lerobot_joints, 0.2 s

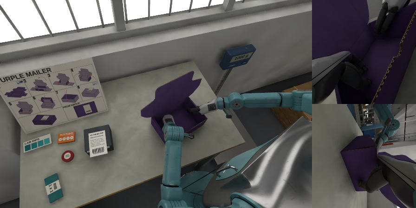R joints 25 47 -58 103 70 -10 -71, 451 -120 34, 66 20 -73, 4 95 30, 14, tips 13 35 122, 21 63 125, 5 65 124. L joints 17 13 -37 104 9 -68 13, 445 57 18, 3 -1 -100, -89 46 -3, 24, tips 15 -27 124, 21 -66 126, 4 -66 125. Torso joints 350. Base. Camera 194 362 881, 40 -34 -85, -58 -81 5
{"right_j1.pos": 24.6, "right_j2.pos": 47.4, "right_j3.pos": -57.6, "right_j4.pos": 102.9, "right_j5.pos": 69.8, "right_j6.pos": -9.7, "right_j7.pos": -71.2, "right_grip.pos": 15, "right_thumb_x.pos": 13.1, "right_thumb_y.pos": 35.1, "right_thumb_z.pos": 121.8, "right_index_x.pos": 21.1, "right_index_y.pos": 63.4, "right_index_z.pos": 124.7, "right_middle_x.pos": 4.5, "right_middle_y.pos": 65.2, "right_middle_z.pos": 124.2, "left_j1.pos": 17.4, "left_j2.pos": 12.8, "left_j3.pos": -36.8, "left_j4.pos": 103.8, "left_j5.pos": 9.3, "left_j6.pos": -67.7, "left_j7.pos": 13.4, "left_grip.pos": 25, "left_thumb_x.pos": 15.0, "left_thumb_y.pos": -27.1, "left_thumb_z.pos": 124.3, "left_index_x.pos": 20.9, "left_index_y.pos": -66.4, "left_index_z.pos": 125.5, "left_middle_x.pos": 4.1, "left_middle_y.pos": -66.5, "left_middle_z.pos": 125.3, "t1.pos": 350.0, "forward.pos": 0.0, "left.pos": 0.0, "turn_left.pos": 0.0}

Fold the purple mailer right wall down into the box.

{"right_j1.pos": 38.9, "right_j2.pos": 51.6, "right_j3.pos": -77.7, "right_j4.pos": 101.5, "right_j5.pos": 76.4, "right_j6.pos": 3.1, "right_j7.pos": -68.4, "right_grip.pos": 0, "right_thumb_x.pos": 19.2, "right_thumb_y.pos": 54.1, "right_thumb_z.pos": 114.8, "right_index_x.pos": 20.3, "right_index_y.pos": 46.5, "right_index_z.pos": 118.1, "right_middle_x.pos": 4.6, "right_middle_y.pos": 55.5, "right_middle_z.pos": 120.5, "left_j1.pos": 16.5, "left_j2.pos": 12.8, "left_j3.pos": -37.1, "left_j4.pos": 102.3, "left_j5.pos": 8.6, "left_j6.pos": -65.2, "left_j7.pos": 13.5, "left_grip.pos": 22, "left_thumb_x.pos": 20.1, "left_thumb_y.pos": -30.3, "left_thumb_z.pos": 124.3, "left_index_x.pos": 20.8, "left_index_y.pos": -66.0, "left_index_z.pos": 124.9, "left_middle_x.pos": 4.2, "left_middle_y.pos": -66.7, "left_middle_z.pos": 125.3, "t1.pos": 348.5, "forward.pos": 0.0, "left.pos": 0.0, "turn_left.pos": 0.0}
